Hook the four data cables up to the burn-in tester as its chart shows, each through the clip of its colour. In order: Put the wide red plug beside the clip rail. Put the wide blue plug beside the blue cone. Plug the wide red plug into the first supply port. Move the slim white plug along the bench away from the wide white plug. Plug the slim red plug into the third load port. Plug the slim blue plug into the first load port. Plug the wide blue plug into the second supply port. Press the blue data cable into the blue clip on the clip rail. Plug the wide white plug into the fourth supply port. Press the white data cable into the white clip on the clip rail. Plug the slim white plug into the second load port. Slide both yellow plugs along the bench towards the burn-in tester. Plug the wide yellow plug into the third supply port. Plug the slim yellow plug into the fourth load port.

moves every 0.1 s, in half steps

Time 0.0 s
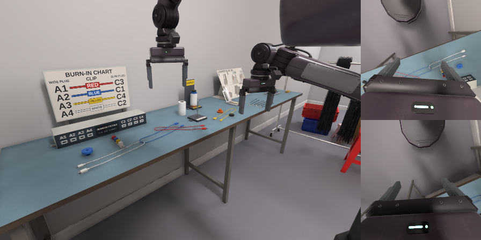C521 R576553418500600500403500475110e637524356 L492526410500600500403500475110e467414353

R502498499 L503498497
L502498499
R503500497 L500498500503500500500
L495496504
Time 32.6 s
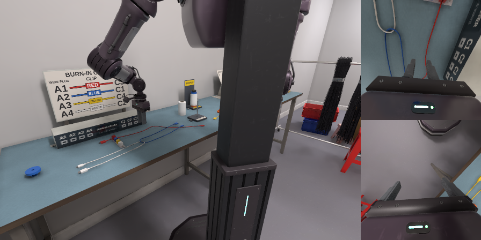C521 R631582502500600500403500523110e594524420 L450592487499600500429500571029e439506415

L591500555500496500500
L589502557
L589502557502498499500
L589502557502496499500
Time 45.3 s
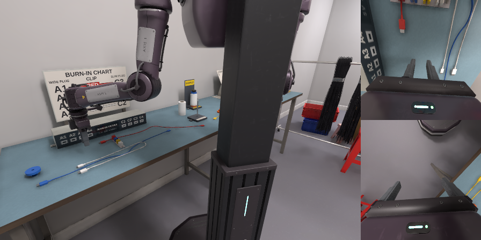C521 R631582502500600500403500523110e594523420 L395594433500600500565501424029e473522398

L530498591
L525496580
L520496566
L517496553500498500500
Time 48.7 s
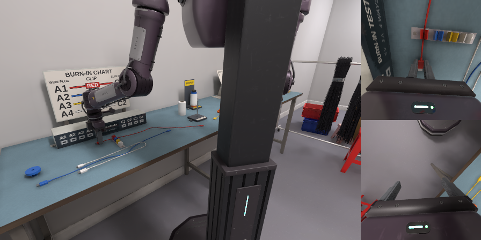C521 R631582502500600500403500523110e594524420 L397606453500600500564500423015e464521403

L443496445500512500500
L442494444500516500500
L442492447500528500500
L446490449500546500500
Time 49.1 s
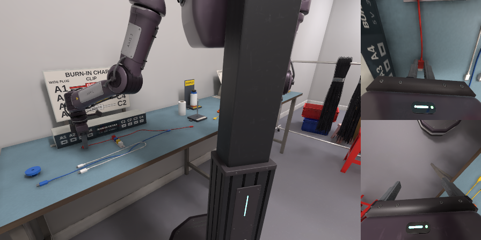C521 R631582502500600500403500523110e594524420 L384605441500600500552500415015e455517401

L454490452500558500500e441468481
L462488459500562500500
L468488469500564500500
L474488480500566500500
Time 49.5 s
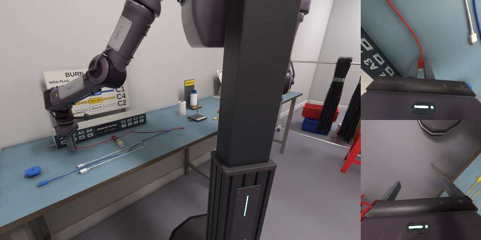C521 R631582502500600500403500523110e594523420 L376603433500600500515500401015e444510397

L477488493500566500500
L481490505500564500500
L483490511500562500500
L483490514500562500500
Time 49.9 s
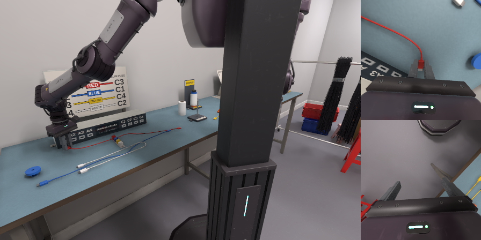C521 R631582502500600500403500523110e594523420 L370602433500600500460500409015e436504399

L484490515500556500500
L484494518500546500500
L485496523500536500500
L486496521500528500500
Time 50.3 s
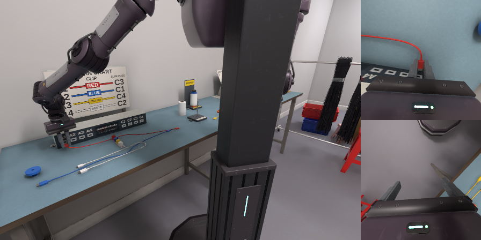C521 R631582502500600500403500523110e594523420 L366601437501600500430500429015e430498406

L491496515501518502500
hold
hold
L503498497500500500500
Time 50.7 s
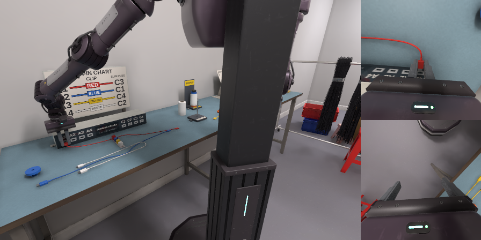C521 R631582502500600500403500523110e594523420 L364601439500600500424500435015e428496409

hold
hold
hold
hold
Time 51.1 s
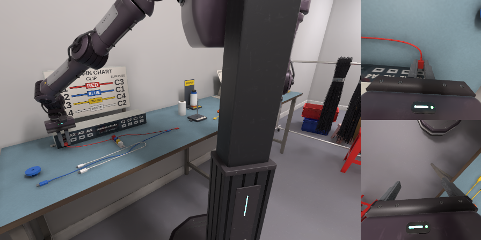C521 R631582502500600500403500523110e594523420 L364601439500600500424500435015e428496410

hold
L506496498
hold
hold
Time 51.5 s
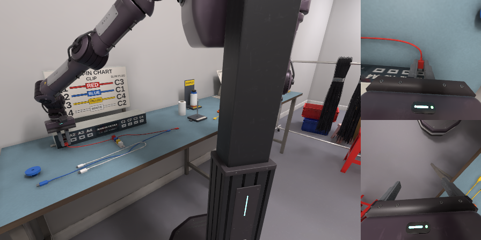C521 R631582502500600500403500523110e594523420 L365601439500600500424500435015e429496409

hold
L495498504500502500500
L489498509e493488526
L489498512
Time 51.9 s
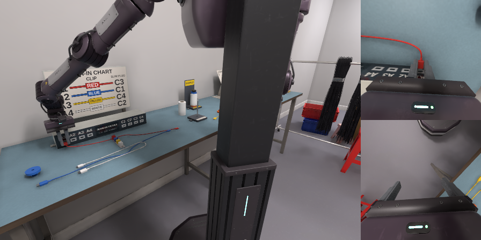C521 R631582502500600500403500523110e594524420 L363601441501600500424501436015e428495412

L493498511
L493498511
L492498512503502503500e503500510
L488498517504502505500e505504506
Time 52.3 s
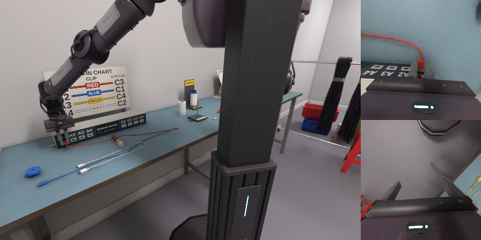C521 R631582502500600500403500523110e594524420 L362601442501600499423500436015e427493416

L487498518505500503500e503502510
L485498523507500505500
L486498521
hold
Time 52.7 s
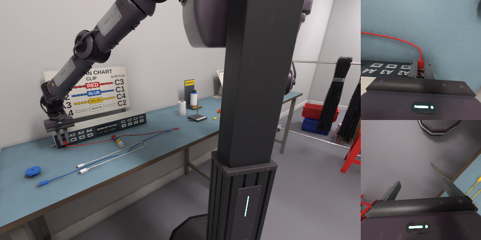C521 R631582502500600500403500523110e594524420 L361601442500600500423500436015e427493417

L485498520507500505500
hold
hold
L493498511505500503500e512522483
L501498502503500503500e522536470
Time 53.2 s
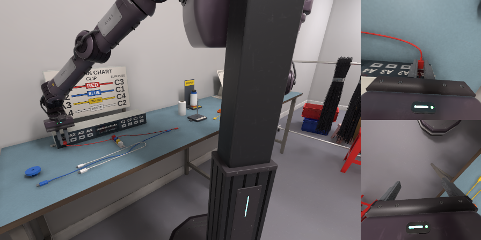C521 R631582502500600500403500523110e594524420 L361601442500600500423500436015e428494416

L503498497501502502500e518528475
L507496497500502500500e508514488
Le502504496
hold
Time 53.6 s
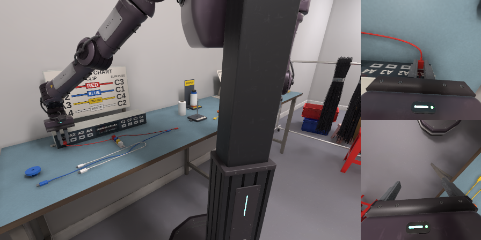C521 R630582502500600500403500523110e594524420 L361601442500600499423499436015e430498413

hold
L506498498502500499514
hold
hold
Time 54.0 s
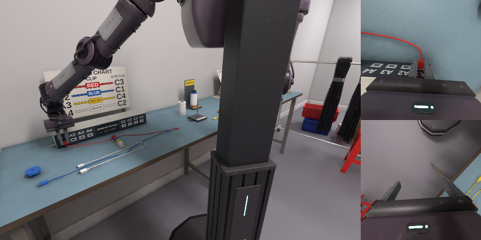C521 R631582502500600500403500523110e594524420 L361601442500600500423500436015e430498413

hold
hold
L503496497
L502482499
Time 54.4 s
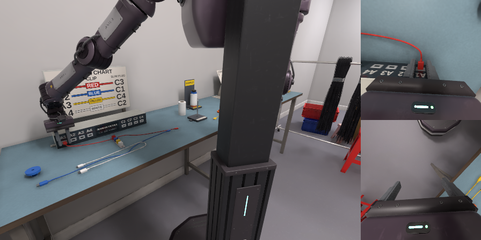C521 R631582502500600500403500523110e594524420 L362601442500600500423500436029e430498413

L503460500
L515454490500484500500
L536464468500458500500e555558451
L552480450500438500500e578568453
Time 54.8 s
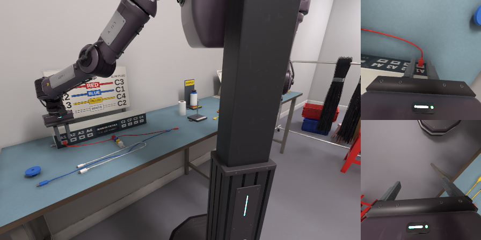C521 R631582502500600500403500523110e594524420 L363594441500600500429500429029e437506404

L560494441500430500500e585560462
L560502441500428500500
L560506441500426500500
L562506443500426500500
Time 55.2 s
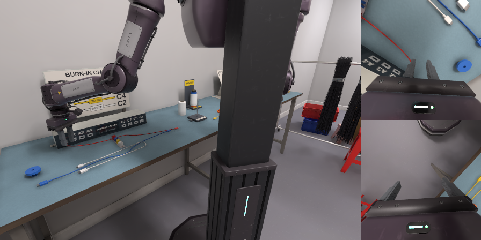C521 R631582502500600500403500523110e594524420 L377593427499600500481500402029e456518398

L563504441499426498500
L560504441499428498500
L557504446500432500500
L551504452500440500500
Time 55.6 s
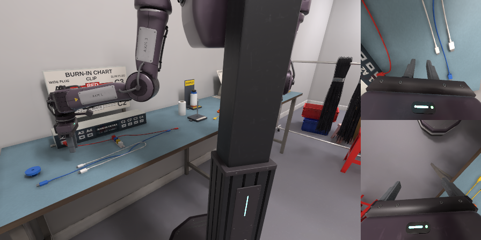C521 R631582502500600500403500523110e594524420 L390594415500600500535500406029e475523397

L543502458500448500500
L536502466500456500500
L530502473500466500500
L519502482500478500500
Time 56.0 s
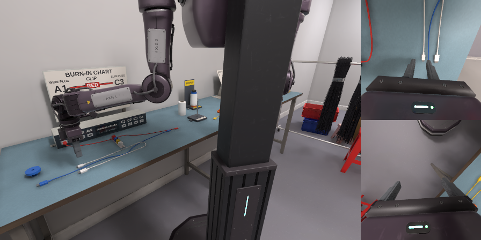C521 R631582502500600500403500523110e594524420 L398594408500600500563500422029e485524397

L508500491
hold
hold
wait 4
L499500498
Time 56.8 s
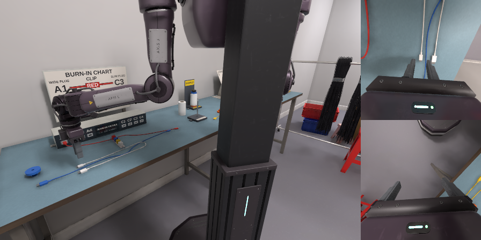C521 R631582502500600500403500523110e594524420 L399595406500600500568500426029e486524397

hold
L500500500
hold
hold
L490510490500500500489
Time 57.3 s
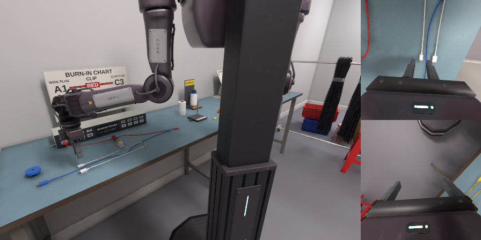C521 R631582502500600500403500523110e594524420 L399595406500600500568500426029e486524397

L481520482
L477524480
L478526482
L480528485
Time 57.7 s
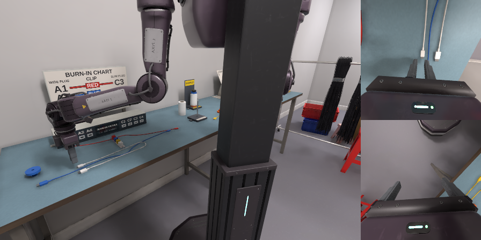C521 R631582502500600500403500523110e594524420 L395599403500600500568500426018e480523395

L487530487
L499528493
L510524500
L522514511
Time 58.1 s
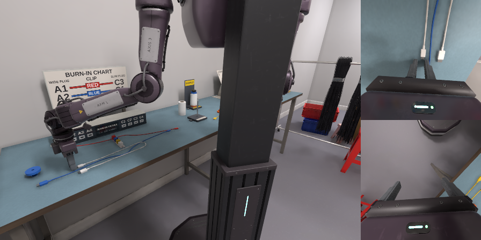C521 R631582502500600500403500523110e594524420 L393607402500600500568500426018e477523394

L528504519
L528498522
L523500520
L513500510
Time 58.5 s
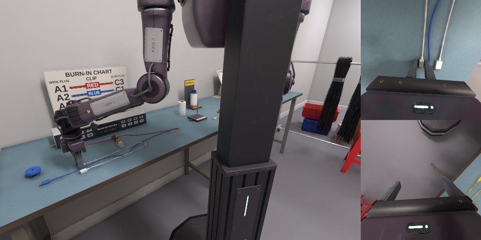C521 R631582502500600500403500523110e594524420 L398607406500600500568500426018e482523394

hold
L502498499
hold
hold
